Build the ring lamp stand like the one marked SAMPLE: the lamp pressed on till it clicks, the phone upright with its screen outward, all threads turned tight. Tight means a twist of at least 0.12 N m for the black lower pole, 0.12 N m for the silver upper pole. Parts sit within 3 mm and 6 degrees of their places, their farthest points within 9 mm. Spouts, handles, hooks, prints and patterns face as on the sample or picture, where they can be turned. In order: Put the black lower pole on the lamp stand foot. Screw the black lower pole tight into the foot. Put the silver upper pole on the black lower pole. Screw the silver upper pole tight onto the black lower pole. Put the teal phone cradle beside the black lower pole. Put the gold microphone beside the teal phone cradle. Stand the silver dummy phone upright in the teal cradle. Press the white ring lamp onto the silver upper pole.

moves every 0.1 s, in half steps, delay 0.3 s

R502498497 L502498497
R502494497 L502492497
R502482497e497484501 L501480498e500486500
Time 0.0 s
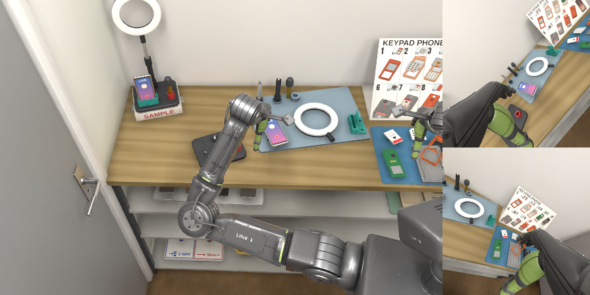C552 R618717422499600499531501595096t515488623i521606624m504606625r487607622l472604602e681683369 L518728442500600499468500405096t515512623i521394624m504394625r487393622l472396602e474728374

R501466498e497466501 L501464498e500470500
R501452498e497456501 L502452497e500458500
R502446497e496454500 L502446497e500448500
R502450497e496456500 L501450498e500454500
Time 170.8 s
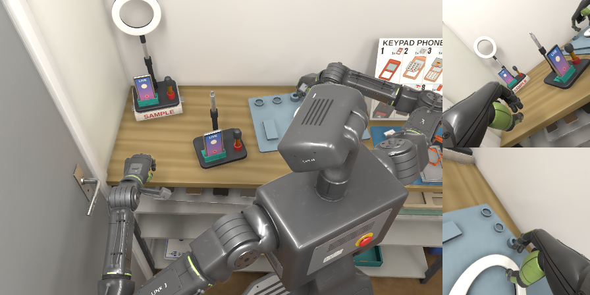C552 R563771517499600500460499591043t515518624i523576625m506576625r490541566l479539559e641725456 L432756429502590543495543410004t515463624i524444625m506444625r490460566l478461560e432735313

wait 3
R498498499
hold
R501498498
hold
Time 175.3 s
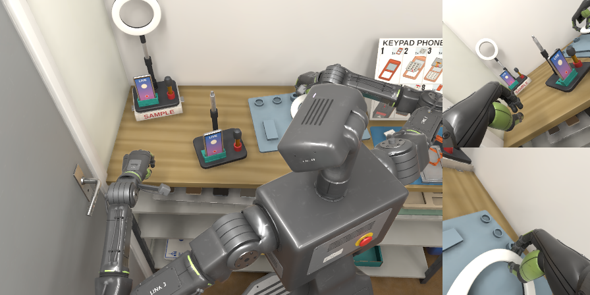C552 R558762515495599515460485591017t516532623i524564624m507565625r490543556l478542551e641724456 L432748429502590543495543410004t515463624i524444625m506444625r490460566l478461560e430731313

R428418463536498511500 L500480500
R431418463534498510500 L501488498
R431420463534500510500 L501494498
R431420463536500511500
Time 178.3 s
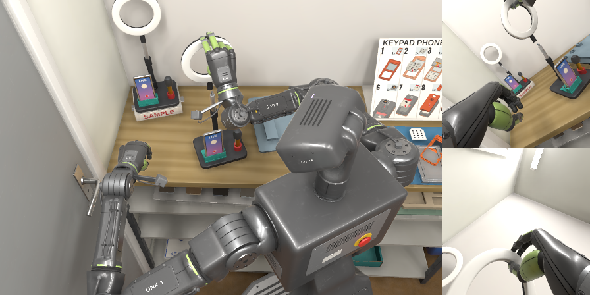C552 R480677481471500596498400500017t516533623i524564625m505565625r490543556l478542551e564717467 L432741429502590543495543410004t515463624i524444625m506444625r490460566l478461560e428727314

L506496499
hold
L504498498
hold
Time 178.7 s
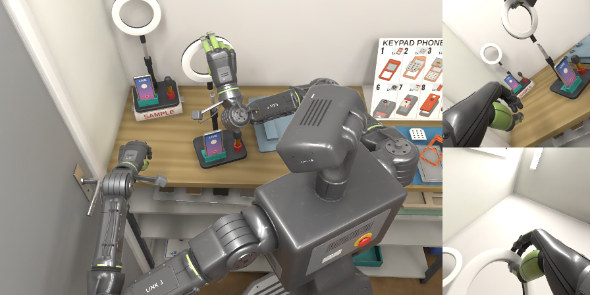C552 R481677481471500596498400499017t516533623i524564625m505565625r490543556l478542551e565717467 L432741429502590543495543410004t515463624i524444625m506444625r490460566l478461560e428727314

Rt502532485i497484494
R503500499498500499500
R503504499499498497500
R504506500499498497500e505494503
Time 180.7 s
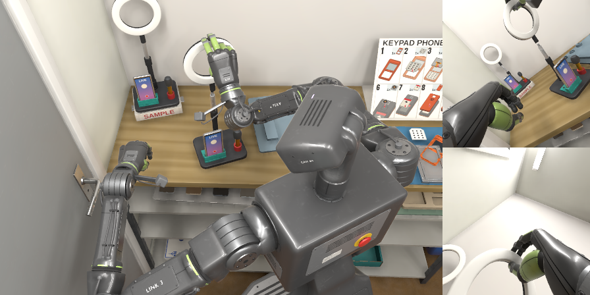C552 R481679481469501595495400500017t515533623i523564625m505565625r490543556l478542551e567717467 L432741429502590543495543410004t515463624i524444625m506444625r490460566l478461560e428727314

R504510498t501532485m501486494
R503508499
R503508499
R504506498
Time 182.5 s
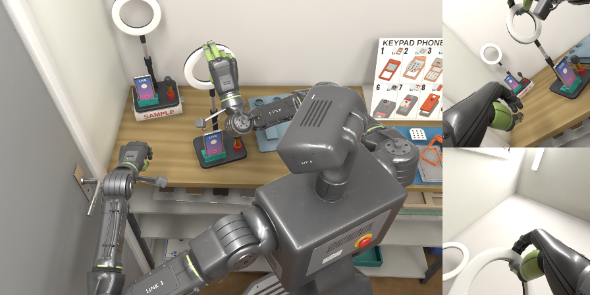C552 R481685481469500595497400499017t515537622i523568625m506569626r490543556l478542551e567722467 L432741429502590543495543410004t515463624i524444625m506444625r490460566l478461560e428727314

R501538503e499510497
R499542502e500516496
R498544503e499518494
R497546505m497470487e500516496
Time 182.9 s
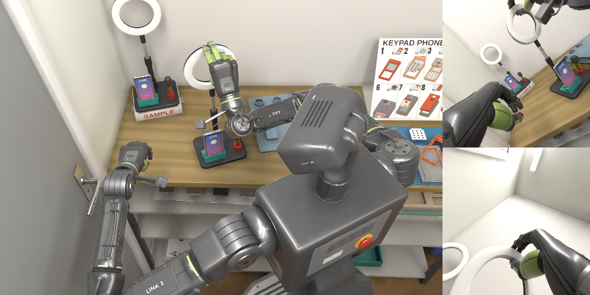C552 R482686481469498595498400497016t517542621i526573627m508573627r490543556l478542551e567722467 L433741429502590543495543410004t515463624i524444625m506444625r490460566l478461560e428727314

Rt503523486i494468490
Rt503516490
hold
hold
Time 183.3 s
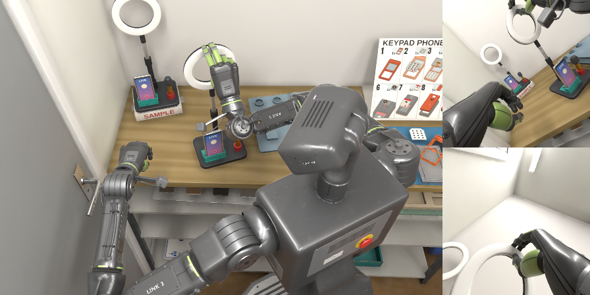C552 R482688480469497595498400497013t516551617i526579627m505579628r490543556l478542551e568723466 L433740428502590543495543410004t515463624i524444625m506444625r490460566l478461560e428727314

R497528508
R497520508
R498512506
R500502507t504516490
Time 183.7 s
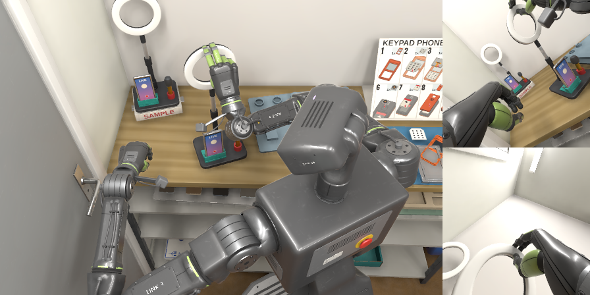C552 R481688480469498595497400497013t515551617i523579627m504579628r490543556l478542551e568723467 L433741428502590543495543410004t515463624i524444625m506444625r490460566l478461560e428727314

R498494506
R501488506i498469490m501470487
R502484504
R502482504t505523487i498474491m502475488
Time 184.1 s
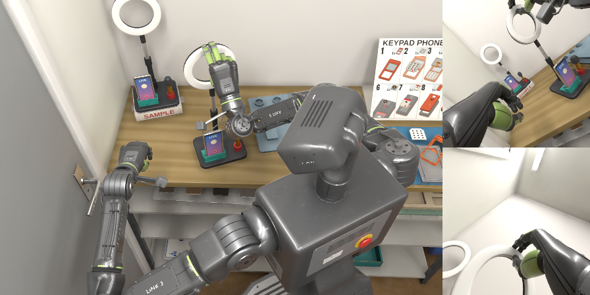C552 R481686480469501595496400500013t515547618i523574627m504575628r490543556l478542551e567722467 L432741429502590543495543410004t515463624i524444625m506444625r490460566l478461560e428727314

R503486502
Rt504527485i497479493m501479491
hold
Rt504529483m498480491
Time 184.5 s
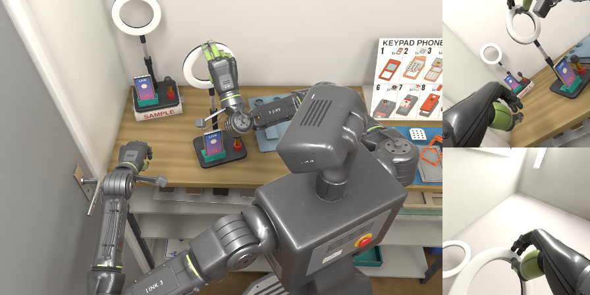C552 R481685481469503595495400502012t516541621i525568626m507569627r490543556l478542551e567721467 L432741429502590543495543410004t515463624i524444625m506444625r490460566l478461560e428727314

Rt504532482i496478493m498478491
hold
Rt505533481
Rt504531483i496480493m500480491
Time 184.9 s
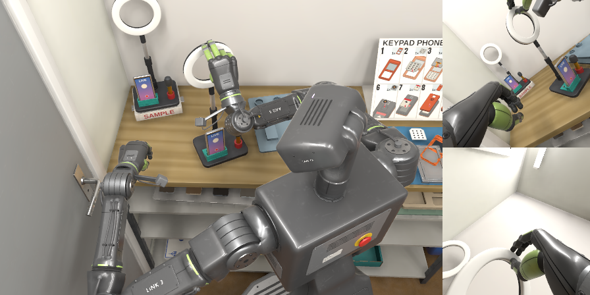C552 R481685481469503595495400501012t516540621i525567626m506567627r490543556l478542551e567721467 L432741429502590543495543410004t515463624i524444625m506444625r490460566l478461560e428727314

Rt502515494i498491498m500491497
Rt500499500i500501500m500501500
Rt500498500i501503500m500503500
Rt500496500i501506500m500506500
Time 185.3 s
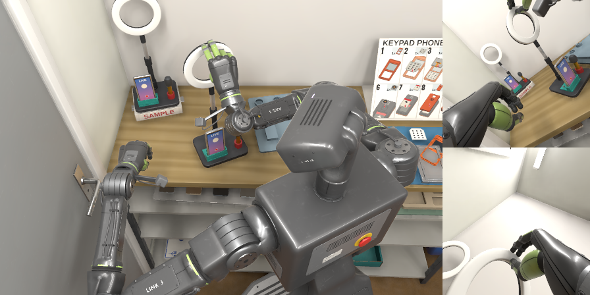C552 R481684481469502595495400501012t516539622i524566626m506566627r490543556l478542551e567721467 L432741429502590543495543410004t515463624i524444625m506444625r490460566l478461560e428727314

Rt500485501i500512499m500512499r500498502l500499501
Rt500481502i499507500m500507499r500498506l501498505
Rt500479502i499504500r500500505l500498504
Rt500490501i499499500m501499499r500499503l501498506
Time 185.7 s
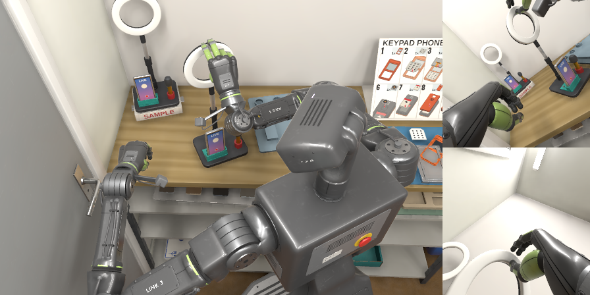C552 R481684481469501595495400500023t515534622i525572626m506572627r490542556l478542551e567721467 L432741429502590543495543410004t515463624i524444625m506444625r490460566l478461560e428727314

R503498499499500502500t500499500r500500502
R504498498t500503500r500500502l501499504
R508498488r500500502l500500502
R511498476r500500502e496496500
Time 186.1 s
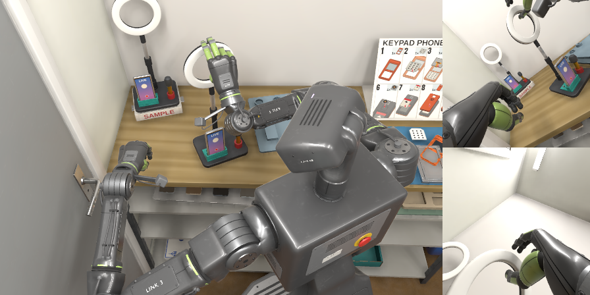C552 R481684481469501595496400500044t515516624i524575626m506575626r490541562l479539557e567721467 L432741429502590543495543410004t515463624i524444625m506444625r490460566l478461560e428727314

R517496459r500500502l500500501e494498498
R525496442r500500502e487500494
R531498434e485502493
R533496438r500499501e487512491
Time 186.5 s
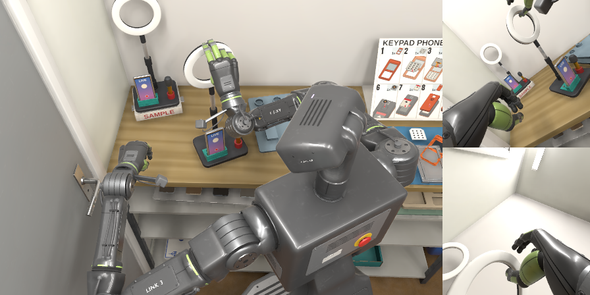C552 R482684477469501595496400500041t515519624i524575626m507575625r490541564l478539559e566720467 L432741429502590543495543410004t515463624i524444625m506444625r490460566l478461560e428727314

R529496452e488522490
R520498470e490524489
R511498486e494514494
R506496494e497504498
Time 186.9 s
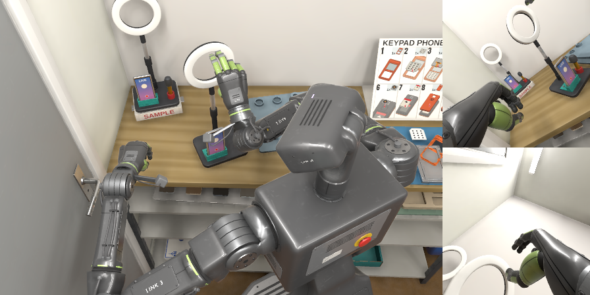C552 R488684464469502595496400500041t515519624i524575626m507575625r490540566l479539560e564723465 L432741429502590543495543410004t515463624i524444625m506444625r490460566l478461560e428727314

hold
hold
hold
hold
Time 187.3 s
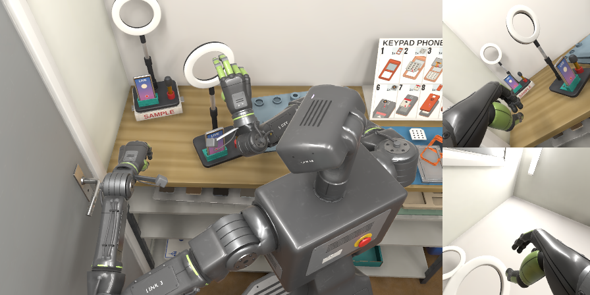C552 R489683462469502595496400500041t515519624i524575626m507575625r490540566l479539560e563725464 L432741429502590543495543410004t515463624i524444625m506444625r490460566l478461560e428727314

hold
hold
hold
hold
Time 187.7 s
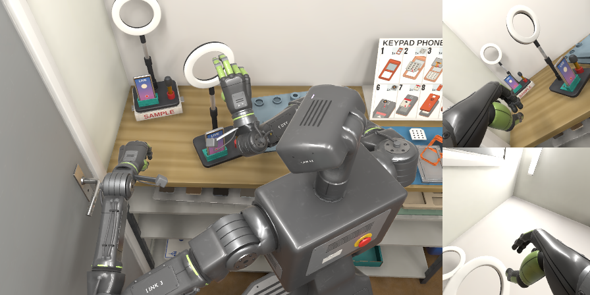C552 R489683462469502595496400500041t515519624i524575626m507575625r490540566l479539560e563725464 L432741429502590543495543410004t515463624i524444625m506444625r490460566l478461560e428727314

hold
hold
hold
hold
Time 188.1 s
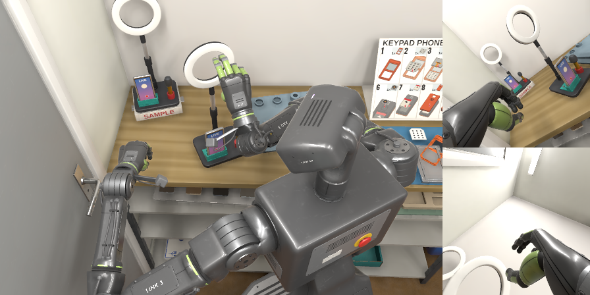C552 R489683462469502595496400500041t515519624i524575626m507575625r490540566l479539560e563725464 L432741429502590543495543410004t515463624i524444625m506444625r490460566l478461560e428727314

done
